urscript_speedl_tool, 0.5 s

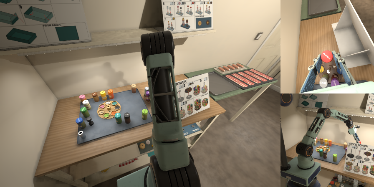R 181 496 713, 45 87 21, 43 -1 -90, 42. Base. Head -20 43. Camera 1576, 0 68 74, 100 0 0

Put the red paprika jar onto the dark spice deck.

speedl(in_tool([-0.067, 0.005, 0.133, -0.08, 0.00, 0.14]), a=5)
rq_move(194)
set_base([0.000, 0.000, 0.000])
set_head([0.00, 0.00])
